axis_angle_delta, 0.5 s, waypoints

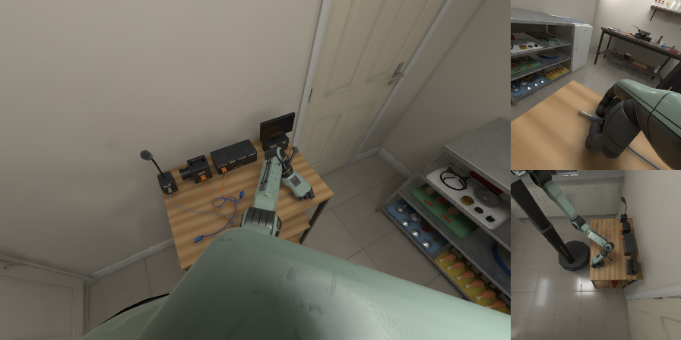R -2 -620 857, -19 -28 -94, -82 57 0, 9, tips 22 36 128, 24 77 130, 8 52 89, -14 48 79. Base. Head -71 53. Camera 54 -70 1694, 20 -57 -80, -95 -32 0

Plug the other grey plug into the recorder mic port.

position: 0.0 0.0 -0.2; rotation: 0.45 0.15 0.88 0.2; gripper: 0.0; thumb: 0.1 1.4 -0.4; index: 0.2 -1.3 -0.4; middle: 0.0 0.0 -0.7; ring: 0.0 0.0 -0.7
base: 0.0 0.0 0.0
